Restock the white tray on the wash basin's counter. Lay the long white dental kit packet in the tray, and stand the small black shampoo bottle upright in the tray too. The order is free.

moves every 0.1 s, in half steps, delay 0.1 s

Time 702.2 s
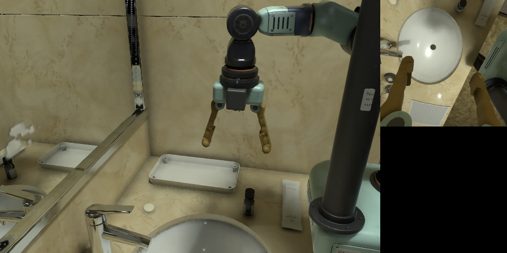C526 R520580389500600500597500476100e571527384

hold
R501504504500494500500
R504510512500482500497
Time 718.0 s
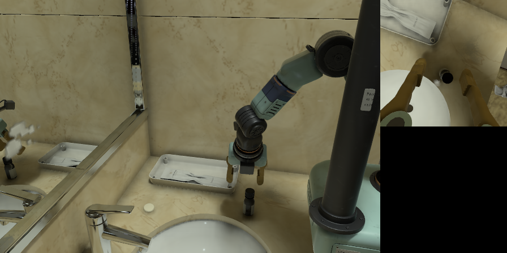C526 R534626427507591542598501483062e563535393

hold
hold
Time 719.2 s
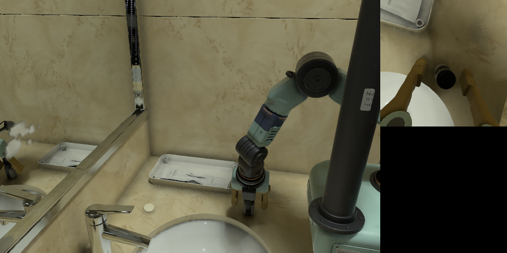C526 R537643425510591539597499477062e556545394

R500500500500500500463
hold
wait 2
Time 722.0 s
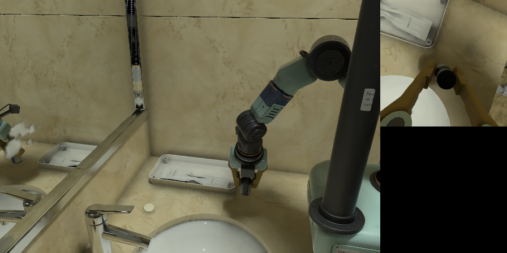C526 R534631432506591540599500484027e562538397

R479498580500476500500
R476498593503470500500
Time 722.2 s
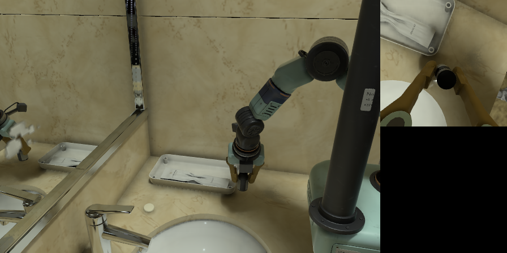C526 R533631438504592540600500491027e562539400

R473496598503468500500
R472494601501470502500
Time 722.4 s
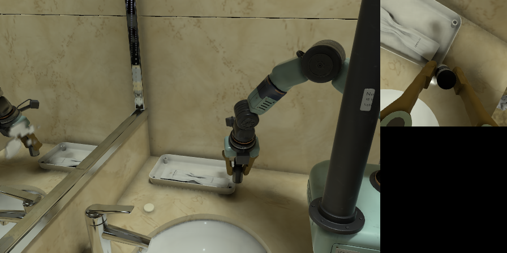C526 R530631448500592540600500502027e563542405

R473498598501470502500
R477514584503472500500
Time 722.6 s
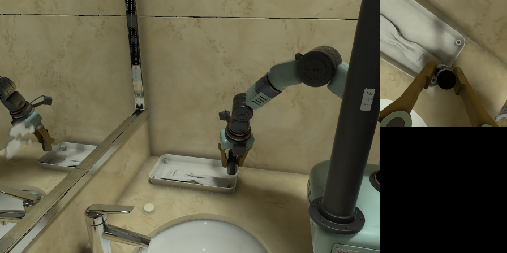C526 R527631458495592539599500513027e563547411

R482530568504478502500
R488540540502488503500
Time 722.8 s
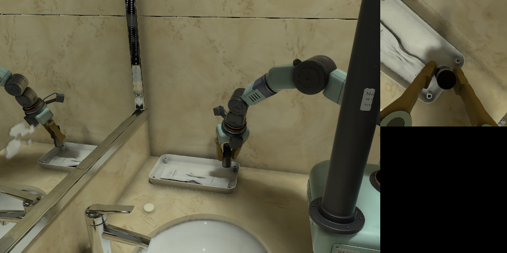C526 R524632468491592538597500523027e563553415

R495540517501496502500
R498534501
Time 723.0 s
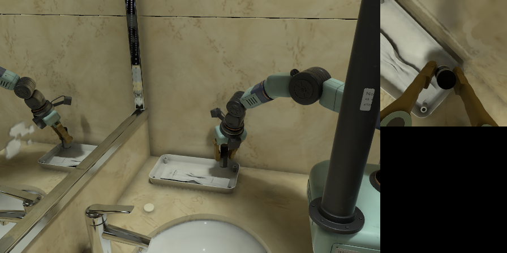C526 R523636473489592538596500528027e563560418

R500524497
R502512499
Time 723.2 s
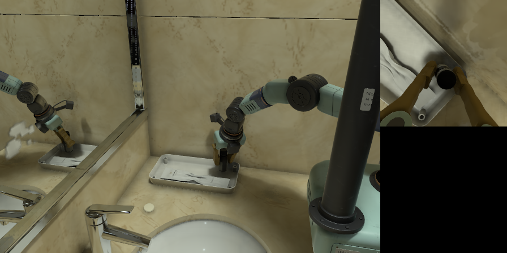C526 R523640473488591539596500528027e563563419

hold
R500500500
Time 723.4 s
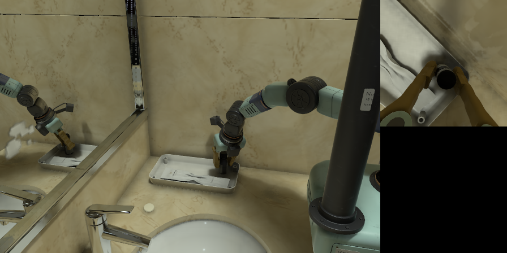C526 R523642473488591539596500528027e563564419

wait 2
R500500500500500500521
hold
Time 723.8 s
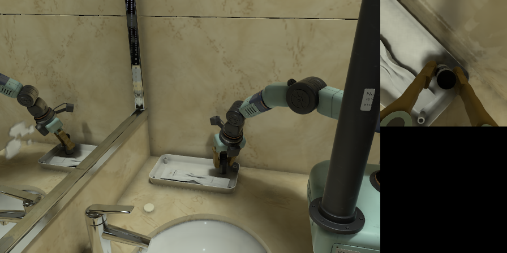C526 R523642473488591539596500528027e563564419

hold
hold
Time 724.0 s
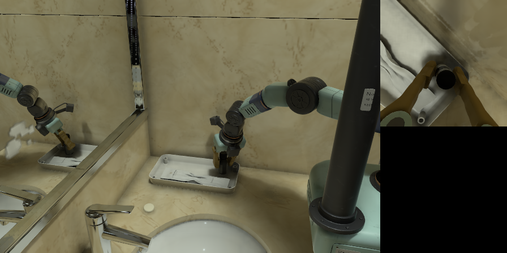C526 R523642473488591539596500528035e563564419

hold
hold
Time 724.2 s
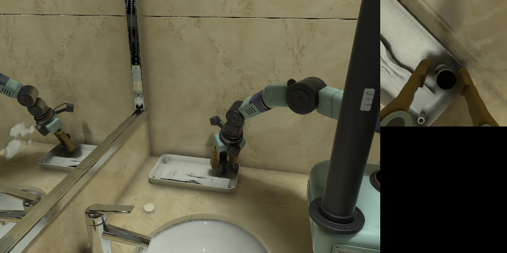C526 R523642473488591539596500528048e563564419

R500496500
R500482500
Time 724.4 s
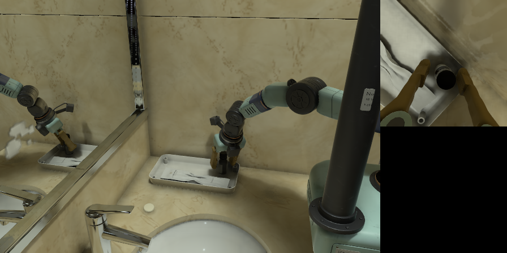C526 R523642473488591539596500528048e563564419

R502464499
R502442499
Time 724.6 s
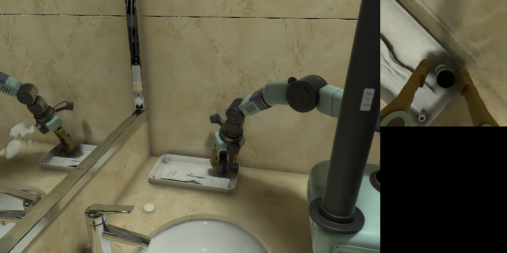C526 R523639473488591539596500528048e563563419

R502422499500500500503
R505414496
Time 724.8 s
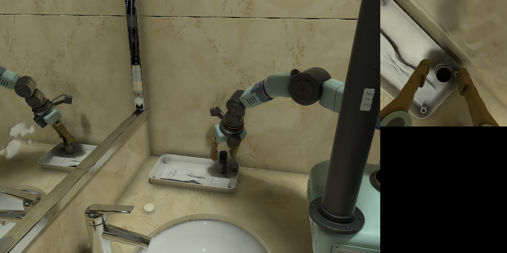C526 R523632473488591539596500528048e563559418

R510414490500500500519
R520420477
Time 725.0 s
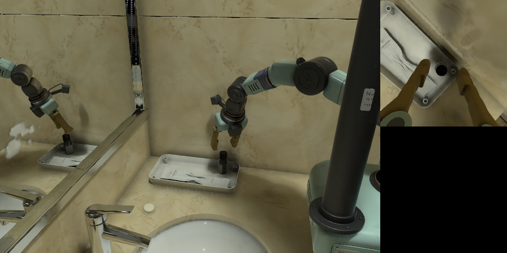C526 R523623472488591539596500528055e565553417

R528428468499500498510
R528448468
